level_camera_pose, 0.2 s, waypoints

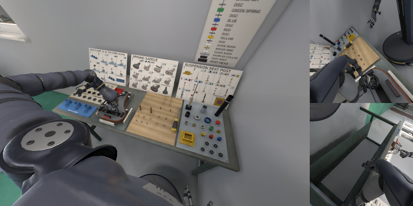R 233 745 -12, 52 30 80, -86 22 47, 96, tips 15 -12 123, 21 106 124, 4 106 125, -13 107 122, -28 104 102. L -271 525 434, 0 100 0, -92 0 39, 0, tips 17 -35 106, 20 -55 108, 6 -45 63, -10 -42 56, -22 -42 51. Head 32 49. Camera 1448, 0 75 66, 100 0 0
R558686247552530580414522547096t500500500i500500500m500500500r500500500l500500500 L432631358500600500408500539000t500500500i500500500m500500500r500500500l500500500 E500500

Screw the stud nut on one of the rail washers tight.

L432632358499600500431500572000t501492497i501507496m500501500r499500501
